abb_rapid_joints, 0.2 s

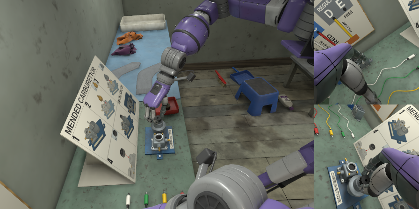R joints 121 56 -122 105 78 -27 12, 514 -183 101, 0 0 -100, 74 68 0, 21, tips 15 29 124, 24 64 125, 6 65 125, -10 43 55. L joints 108 63 -86 114 55 -67 58, 537 238 199, 0 0 -100, -100 0 0, 96, tips 15 12 123, 21 -106 124, 4 -106 125, -13 -107 122. Torso joints 438. Camera 500 348 623, 2 -76 -65, -100 2 -6
T_ROB_R: MoveAbsJ [121.2,56.4,-121.7,105.2,77.9,-27.0,12.1], vmax, fine, tool0;
T_ROB_R: g_MoveTo 20.5;
T_ROB_R: Set_thumb [14.9,28.8,123.9];
T_ROB_R: Set_index [23.7,63.7,125.3];
T_ROB_R: Set_middle [6.0,64.9,125.4];
T_ROB_R: Set_ring [-10.0,43.0,55.5];
T_ROB_L: MoveAbsJ [107.5,63.0,-85.8,114.0,55.3,-66.9,57.6], vmax, fine, tool0;
T_ROB_L: g_MoveTo 96.0;
T_ROB_L: Set_thumb [15.1,12.0,123.1];
T_ROB_L: Set_index [21.1,-105.7,124.2];
T_ROB_L: Set_middle [4.0,-106.2,125.3];
T_ROB_L: Set_ring [-12.5,-106.9,121.6];
Set_torso [438.1];

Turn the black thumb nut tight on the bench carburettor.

T_ROB_R: MoveAbsJ [117.6,57.3,-116.9,110.4,55.0,-35.5,44.1], vmax, fine, tool0;
T_ROB_R: g_MoveTo 5.6;
T_ROB_R: Set_thumb [15.4,40.0,120.8];
T_ROB_R: Set_index [22.6,58.0,123.7];
T_ROB_R: Set_middle [5.9,58.5,122.9];
T_ROB_R: Set_ring [-9.9,42.5,55.8];
T_ROB_L: MoveAbsJ [107.6,63.0,-85.8,114.1,55.3,-66.9,57.6], vmax, fine, tool0;
